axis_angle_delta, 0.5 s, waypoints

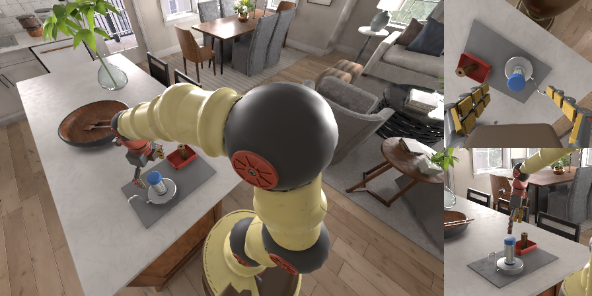R 480 68 247, 15 2 -99, -50 86 -6, 127. Camera 29 137 834, 43 -47 -77, -73 -68 0

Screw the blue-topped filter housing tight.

position: -3.3 -0.6 2.5; rotation: 0.17 -0.99 0.01 11.4; gripper: 13.2
